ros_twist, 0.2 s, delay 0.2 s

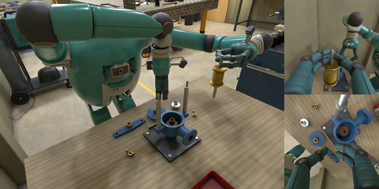R 420 20 181, -1 1 -100, 82 -57 -1, 18, tips 0 -17 145, 12 18 146, -12 17 146. L 531 185 297, -1 -100 -1, -100 1 1, 5, tips 0 12 145, 12 -10 146, -12 -10 147. Base. Camera 822 -314 536, -70 44 -56, 57 82 -6

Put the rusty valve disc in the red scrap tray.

right_twist: {linear: {x: 0.075, y: -0.001, z: -0.099}, angular: {x: 0.00, y: 0.00, z: 0.00}}
right_gripper: {position: 0.020}
right_thumb: {thumb_x: 0.000, thumb_y: 0.000, thumb_z: 0.000}
right_index: {index_x: 0.000, index_y: 0.000, index_z: 0.000}
right_middle: {middle_x: 0.000, middle_y: 0.000, middle_z: 0.000}
left_twist: {linear: {x: 0.000, y: 0.000, z: 0.000}, angular: {x: 0.00, y: 0.00, z: 0.00}}
left_gripper: {position: 0.000}
left_thumb: {thumb_x: 0.000, thumb_y: 0.000, thumb_z: 0.000}
left_index: {index_x: 0.000, index_y: 0.000, index_z: 0.000}
left_middle: {middle_x: 0.000, middle_y: 0.000, middle_z: 0.000}
cmd_vel: {linear: {x: 0.000, y: 0.000}, angular: {z: 0.00}}
